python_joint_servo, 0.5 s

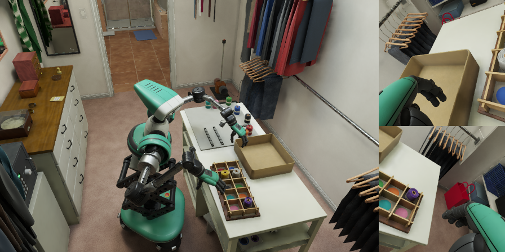R joints -61 77 117 108 97 -95 6, 377 -491 284, 0 0 -100, 100 0 0, 96, tips 15 -12 123, 21 106 124, 4 106 125, -13 107 122, -28 104 102. L joints 114 32 -89 95 79 -64 37, 587 0 149, 0 -1 -100, -86 52 -1, 59, tips 15 -10 125, 24 -84 125, 6 -84 125, -10 -40 66, -22 -39 60. Torso joints 167. Base. Camera 293 -1344 1293, -1 80 -60, 100 2 0
right.servo_j([-1.058, 1.336, 2.038, 1.886, 1.686, -1.656, 0.106])
right.gripper.move(0.096)
right.move_thumb(0.015, -0.012, 0.123)
right.move_index(0.021, 0.106, 0.124)
right.move_middle(0.004, 0.106, 0.125)
right.move_ring(-0.013, 0.107, 0.122)
right.move_little(-0.028, 0.104, 0.102)
left.servo_j([1.988, 0.551, -1.562, 1.654, 1.376, -1.114, 0.643])
left.gripper.move(0.059)
left.move_thumb(0.015, -0.010, 0.125)
left.move_index(0.024, -0.084, 0.125)
left.move_middle(0.006, -0.084, 0.125)
left.move_ring(-0.010, -0.040, 0.066)
left.move_little(-0.022, -0.039, 0.060)
torso.move(0.167)
base.move(0.000, 0.000, 0.000)

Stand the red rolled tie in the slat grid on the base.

right.servo_j([-1.058, 1.337, 2.039, 1.887, 1.685, -1.657, 0.106])
left.servo_j([1.990, 0.709, -1.584, 1.549, 1.379, -1.126, 0.580])
left.gripper.move(0.060)
left.move_middle(0.006, -0.084, 0.126)
left.move_little(-0.021, -0.039, 0.060)
